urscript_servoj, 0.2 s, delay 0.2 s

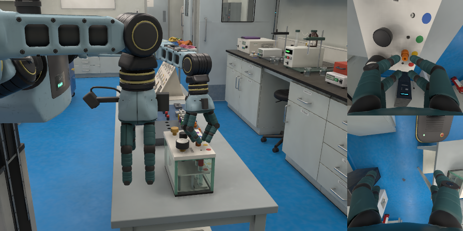R joints 23 109 -14 124 -71 88 117, 350 -384 279, 0 0 -100, 0 100 0, 112, tips 19 -66 131, 19 66 131, -19 66 131, -19 -66 131. L joints 89 15 -94 78 92 -73 -101, 518 -25 165, 6 -21 -98, 96 28 0, 18, tips 18 17 131, 19 -17 131, -19 -14 130, -19 14 130. Torso joints 728. Base. Camera 375 -918 540, 6 95 -32, 100 -7 0
servoj([0.3941, 1.8977, -0.2503, 2.1573, -1.2308, 1.5351, 2.0472]) # right
rq_move(0) # right
set_thumb([0.019, -0.066, 0.131]) # right
set_index([0.019, 0.066, 0.131]) # right
set_middle([-0.019, 0.066, 0.131]) # right
set_ring([-0.019, -0.066, 0.131]) # right
servoj([1.5507, 0.2626, -1.6493, 1.3671, 1.6110, -1.2722, -1.7581]) # left
rq_move(214) # left
set_thumb([0.018, 0.017, 0.131]) # left
set_index([0.019, -0.017, 0.131]) # left
set_middle([-0.019, -0.014, 0.130]) # left
set_ring([-0.019, 0.014, 0.130]) # left
set_torso([0.728])
set_base([0.000, 0.000, 0.0000])

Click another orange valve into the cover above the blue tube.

servoj([1.5825, 0.2817, -1.6251, 1.3866, 1.6301, -1.3108, -1.7399]) # left
rq_move(207) # left
set_thumb([0.018, 0.019, 0.131]) # left
set_index([0.019, -0.019, 0.131]) # left
set_middle([-0.019, -0.018, 0.131]) # left
set_ring([-0.019, 0.018, 0.131]) # left
set_base([0.000, 0.000, -0.0001])
